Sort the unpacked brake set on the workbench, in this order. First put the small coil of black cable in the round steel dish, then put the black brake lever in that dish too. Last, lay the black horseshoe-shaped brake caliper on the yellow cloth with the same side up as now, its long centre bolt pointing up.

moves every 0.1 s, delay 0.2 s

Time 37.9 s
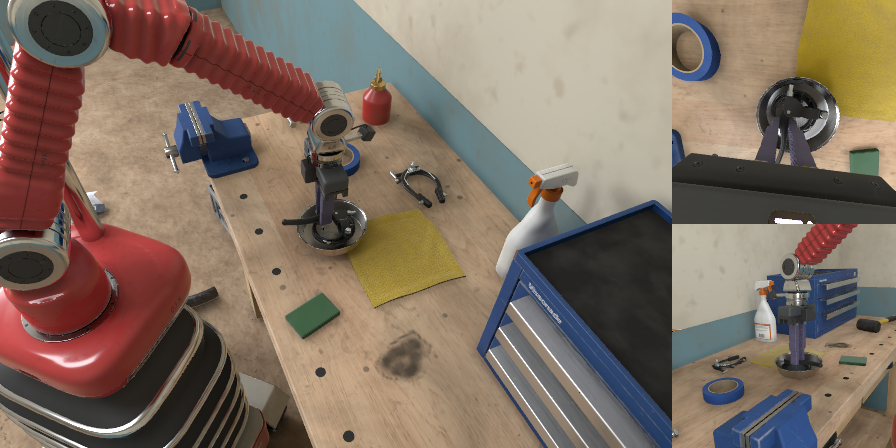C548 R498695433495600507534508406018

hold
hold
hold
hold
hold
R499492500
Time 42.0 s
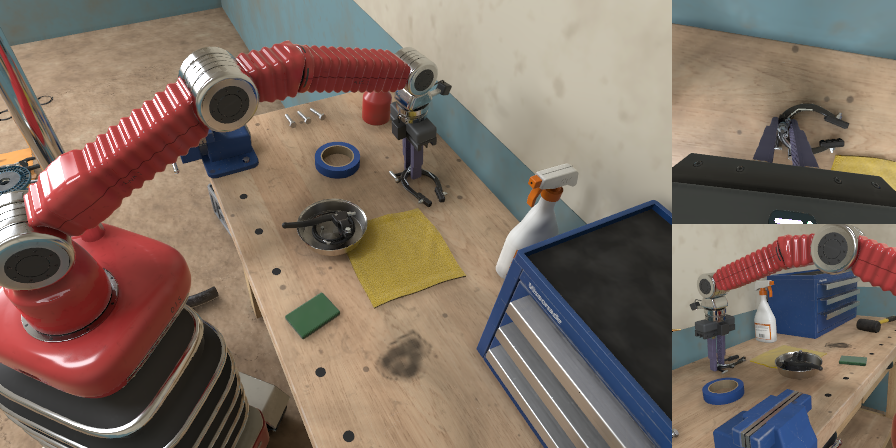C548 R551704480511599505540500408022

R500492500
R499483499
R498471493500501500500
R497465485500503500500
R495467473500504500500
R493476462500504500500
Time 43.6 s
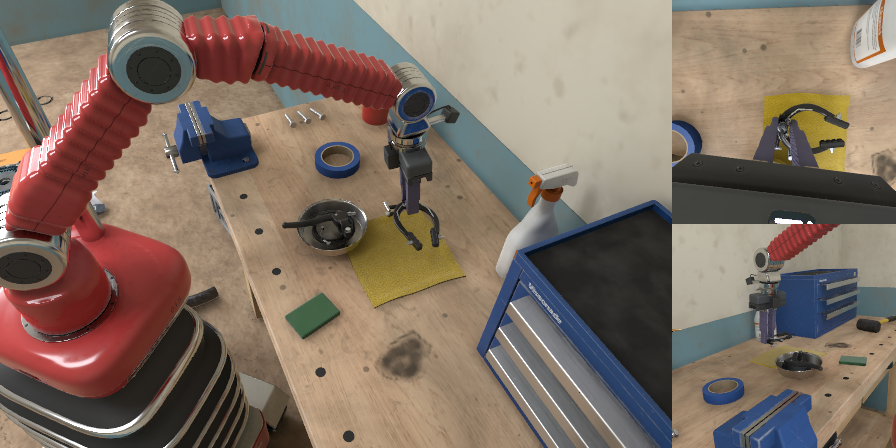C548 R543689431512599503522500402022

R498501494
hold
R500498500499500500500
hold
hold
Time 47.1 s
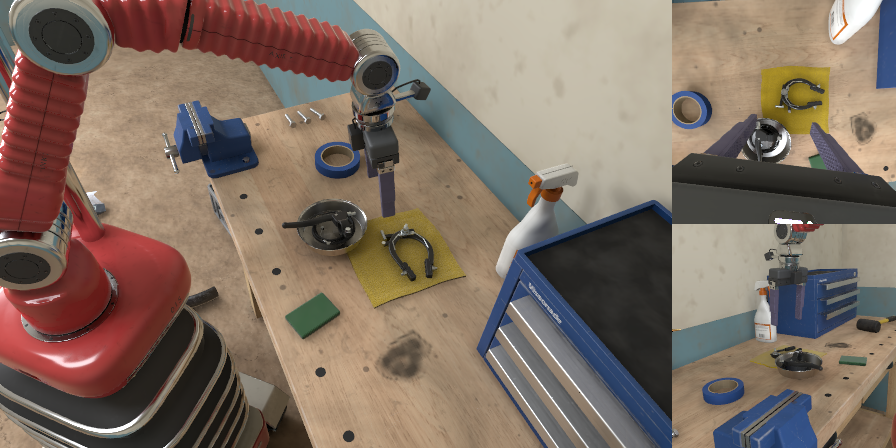C548 R526669424513599503521500402100

hold
hold
hold
hold
hold
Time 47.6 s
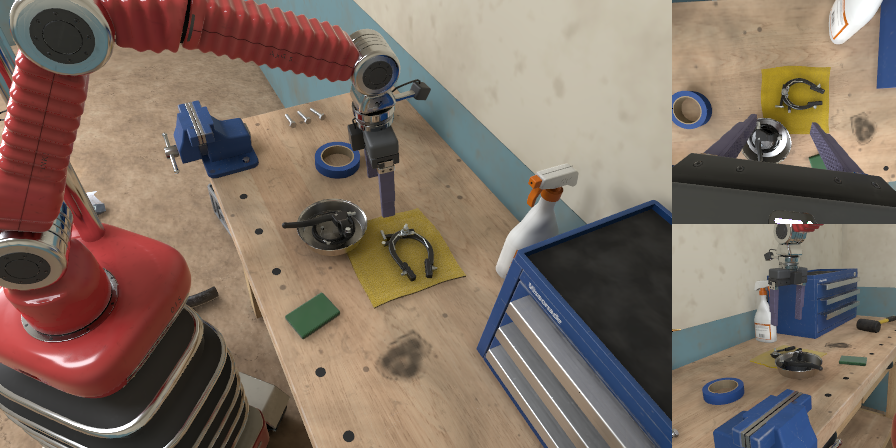C548 R526669424513599503521500402100

done
